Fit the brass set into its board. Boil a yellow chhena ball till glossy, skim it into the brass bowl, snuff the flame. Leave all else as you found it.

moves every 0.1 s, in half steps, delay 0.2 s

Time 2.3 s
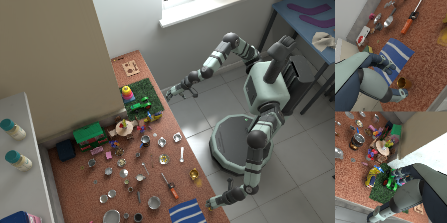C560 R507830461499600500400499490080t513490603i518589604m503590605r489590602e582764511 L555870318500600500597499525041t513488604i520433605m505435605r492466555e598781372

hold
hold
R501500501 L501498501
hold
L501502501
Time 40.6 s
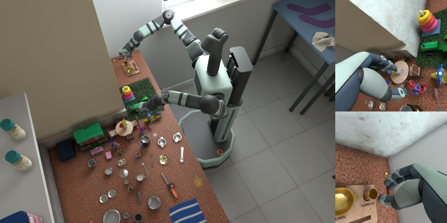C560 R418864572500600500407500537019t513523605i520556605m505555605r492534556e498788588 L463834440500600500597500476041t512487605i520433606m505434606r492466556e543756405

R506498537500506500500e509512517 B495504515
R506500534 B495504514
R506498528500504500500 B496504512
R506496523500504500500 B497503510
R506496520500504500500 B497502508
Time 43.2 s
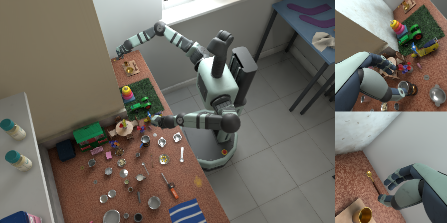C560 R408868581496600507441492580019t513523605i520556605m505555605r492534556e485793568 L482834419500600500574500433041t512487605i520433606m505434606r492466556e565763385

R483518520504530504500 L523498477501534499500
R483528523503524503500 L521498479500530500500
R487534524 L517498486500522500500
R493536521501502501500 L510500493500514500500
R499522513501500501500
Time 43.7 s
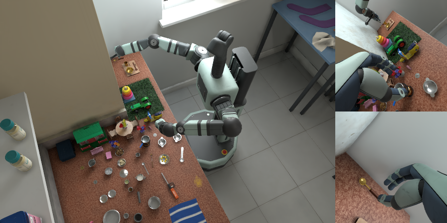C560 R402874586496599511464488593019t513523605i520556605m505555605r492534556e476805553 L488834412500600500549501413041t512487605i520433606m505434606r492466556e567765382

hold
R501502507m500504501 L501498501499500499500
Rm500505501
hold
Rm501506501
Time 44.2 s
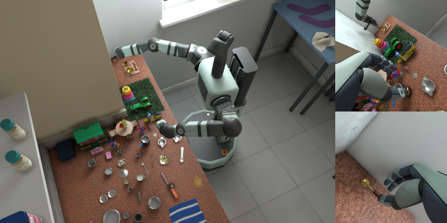C560 R402878588495599512465487593018t513523605i520556605m505552605r492534556e474811551 L489834411500600500546500411041t512487605i520433606m505434606r492466556e566765382

hold
Rm501507501 L500500506
L500500508
Rm501507500
Rm501508500
hold
L500498503
R503502508501498501500t500503499i500499500m500503501
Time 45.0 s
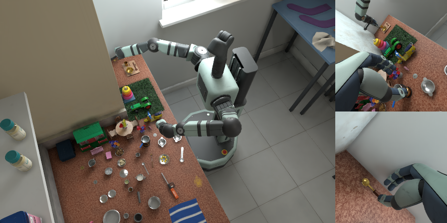C560 R402878587495599512465487593019t513523605i520556605m505554604r492534556e474811551 L489834412500600500546500411041t512487605i520433606m505434606r492466556e566765382

R504506507508498503500t500508498i500497499m500499500r500500499
R507508504510498504500t501512497i499495499m500496499r500500497
R508510500510498504500t501513496i499494498m500495498
R506504497507498504500t500495501i500501501m500501501r500500501
Ri501503501
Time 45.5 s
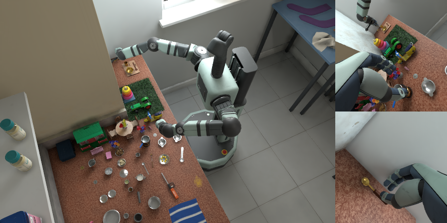C560 R402879588493598519465480592007t513532603i519552605m505552604r492534554e475810552 L488834412500600500546500411041t512487605i520433606m505434606r492466556e566765382

R504496499t499490503
hold
hold
hold
hold
R504496499
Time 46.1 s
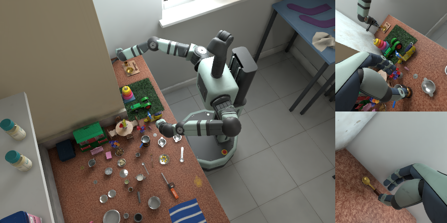C560 R402880588491597521465477591017t513524605i520554605m505554605r492534556e475809552 L488834412500600500546500411041t512487605i520433606m505434606r492466556e566765382

hold
R504498499 L503498500
hold
hold
R506484486493500496500
R511470472484500493500
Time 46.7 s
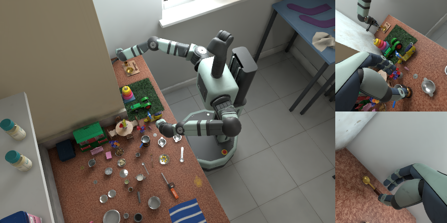C560 R403880588491597521464477591017t513524605i520554605m505554605r492534556e475809552 L488834412500600500546500411041t512487605i520433606m505434606r492466556e566765382

R513464467482500493500
R513470473484500493500
R508482486492500497500
hold
R503498500
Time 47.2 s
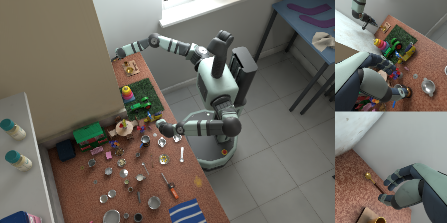C560 R405873581497600509463490593017t513524605i520554605m505554605r492534556e476803553 L488834412500600500546500411041t512487605i520433606m505434606r492466556e566765382

hold
hold
Rt500497501i500505502m500497498
Rt500486502i498517503m499488488
Rt500474501i497527501m499483473
Rt500470498i494528497m500488466
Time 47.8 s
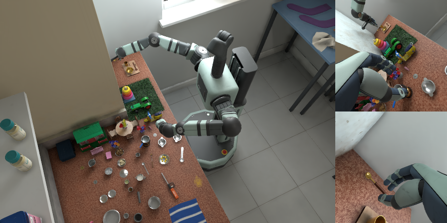C560 R405873581496600508463491593019t512523605i520557607m505552604r492534556e477802554 L488834412500600500546500411041t512487605i520433606m505434606r492466556e566765382

Rt500477497i495519496m501495471
Ri496509497m501500485
Rm500500493
hold
Rt500506501i499499500
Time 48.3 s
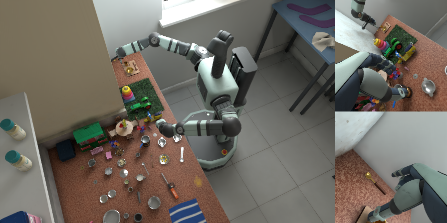C560 R405873581496600508463491593059t513491603i514588604m505537564r492534556e477802554 L488834412500600500546500411041t512487605i520433606m505434606r492466556e566765382

R501500501t500510501i499496501
R501502504t500513501i500492501
R500504506t500512501i500490501
R500504506t500512500i500489500
R500504506t500512500i500490500
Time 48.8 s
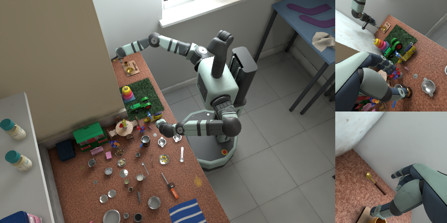C560 R405873581496600508463491593046t513501604i513582605m505537563r492534556e476803554 L488834412500600500546500411041t512487605i520433606m505434606r492466556e566765382

R501504507t500511500i500490500
R501504507t500511500i500489500
R500504506t500508500i500489500
R501504504t500508500i500489500
R501502504t500507500i500489500
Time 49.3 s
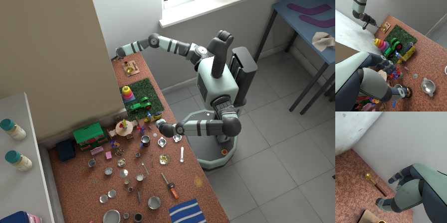C560 R404875583496600508463491593021t513517605i513566605m505537563r492534556e476804554 L488834412500600500546500411041t512487605i520433606m505434606r492466556e566765382

R500502506t501508498i501491498m500500499r500500499
R500504506t500499500i500499500m501500500r499500500
R500504506t500501500i500499500r500500501
R501504507t501507498i501492498r500500499
R503504506t503524491i504476490m500500498r500500498
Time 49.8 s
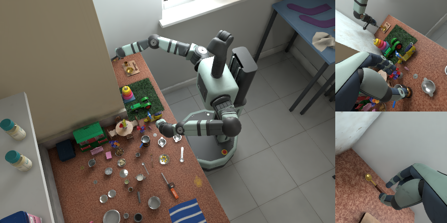C560 R403876584496600508463491593008t513525604i513555605m505537562r491534555e476806554 L488834412500600500546500411041t512487605i520433606m505434606r492466556e566765382

R503504506t499500501i499500501m499500500r501500500
R500502506t500503499i500499500m499500500r501500500
R500502506t499491503i499509503m500500501r500500501
R501504504
R501504504t499493502i499506502
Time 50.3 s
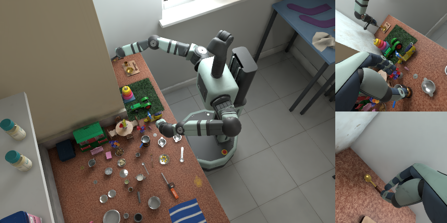C560 R403878586496600508463491593000t513533603i514546603m505537562r492534555e475807554 L488834412500600500546500411041t512487605i520433606m505434606r492466556e566765382

R500504506
R500502506
R501502504
R501504504
hold
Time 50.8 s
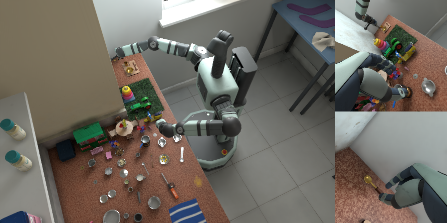C560 R402879587496600508463491593006t513526605i513553605m506537562r492534555e475809553 L488834412500600500546500411041t512487605i520433606m505434606r492466556e566765382

hold
hold
R501508504499500499500
R501518507
R500522506499502499500
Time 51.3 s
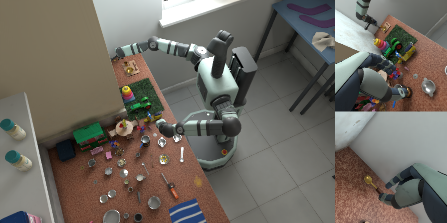C560 R402880588497600508463491593006t513526605i513553605m506537562r492534555e475810553 L488834412500600500546500411041t512487605i520433606m505434606r492466556e566765382

R503518503
R503510500
hold
R504498499
hold
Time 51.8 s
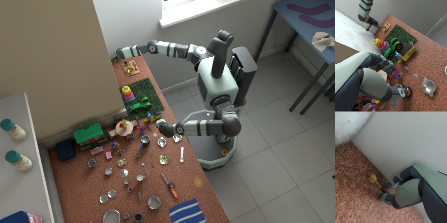C560 R402885589498600507464492593006t512526605i513553605m506537562r492534555e474815551 L488834412500600500546500411041t512487605i520433606m505434606r492466556e566765382

hold
R504500501
R504502501
R504504499
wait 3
R503500503
Rt500501500i500498500
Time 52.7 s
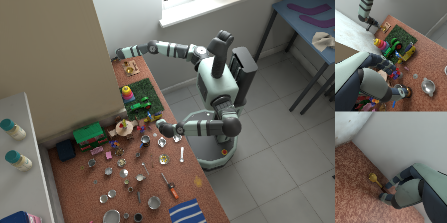C560 R402885589497600507464492593005t512526604i513553605m506537562r492534555e474816551 L488834412500600500546500411041t512487605i520433606m505434606r492466556e566765382

Rt500505500i500495500
R504500501
Rt500505500i501495500
Rt500505500i501495500
Rt500505500i501495500
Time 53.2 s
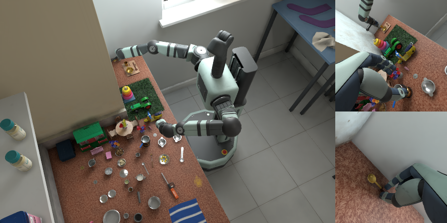C560 R402885589498600507464492593000t513530604i513548606m506537562r492534555e474816551 L488834412500600500546500411041t512487605i520433606m505434606r492466556e566765382

Rt500503499i500496499
R504500501t501504498i501495498m500500498r500500498
Rm500500497
Ri501496498r500500497
Rt500504499m500500497
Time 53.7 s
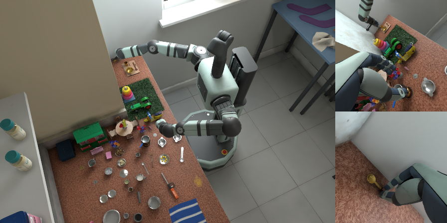C560 R402885589498600507464492593000t513531605i514546606m506537561r492534554e474815551 L488834412500600500546500411041t512487605i520433606m505434606r492466556e566765382

hold
hold
R503484497
R506466494
R510446487499498501500i500497499r500501499
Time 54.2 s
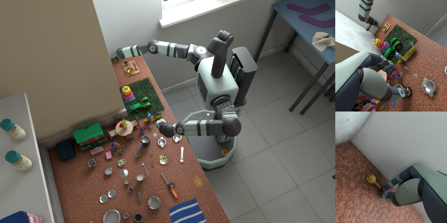C560 R402885589498600507464492593000t513531605i514546605m506537558r492534552e474815552 L488834412500600500546500411041t512487605i520433606m505434606r492466556e566765382

R515440482500494500500
R520450480500484500500
R524468481500472500500
R527484484500464500500e540460568
R527494487499462499500
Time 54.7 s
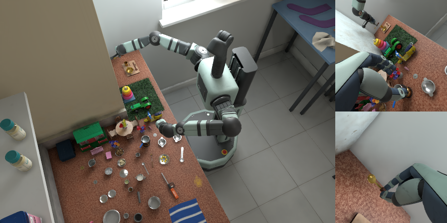C560 R405872585497600507456492589000t512531605i514547605m506537558r492535551e478802557 L488834412500600500546500411041t512487605i520433606m505434606r492466556e566765382

R525498489499462499500
R525498489500462500500
R525498486499462501500
R527498487497462500500
R525498489499462499500
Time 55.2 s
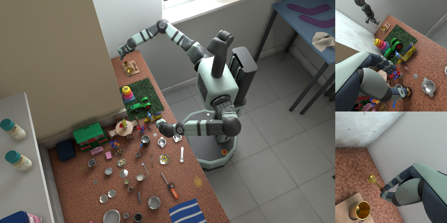C560 R411871582494600506427492568000t512531605i514547605m506537558r492535551e489794575 L488834412500600500546500411041t512487605i520433606m505434606r492466556e566765382

R525498489500462500500
R525498489500462500500
R527496487499462499500
R527496487499462499500
R525498489500462500500e541536541
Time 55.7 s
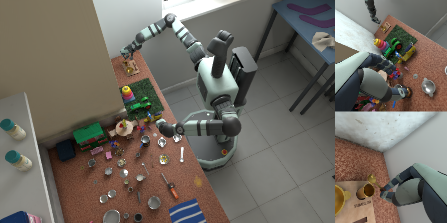C560 R418871578493600504408492538000t512531605i514547605m506537558r492535551e501795588 L488834412500600500546500411041t512487605i520433606m505434606r492466556e566765382

R525498489500462500500e541542538
R525498489499462499500
R524498487497462500500e536556530
R525498486499460501500e533572527
R525498486500460500500e523572520
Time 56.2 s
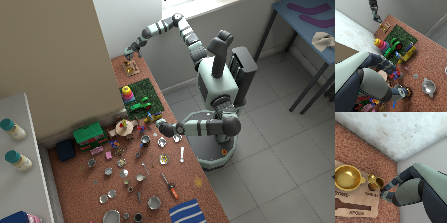C560 R424870575493600501400493504000t512531605i514547605m506537558r492535551e513804599 L488834413500600500546500411041t512487605i520433606m505434606r492466556e566765382

R527500487500462500500e517560511
R527512490500464500500e516542507 Le497502497
R523524491500466500500
R517542494501478499500
R508544497500490500500
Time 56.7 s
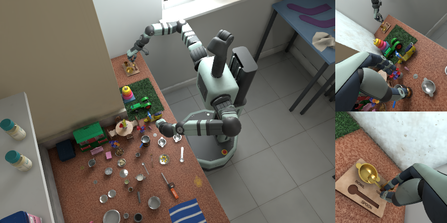C560 R430872572492600498405492469000t512531605i514547605m506537558r492535551e520822604 L488834413500600500546500411041t512487605i520433606m505434606r492466556e566765382

R507532499
R504510499
hold
hold
hold
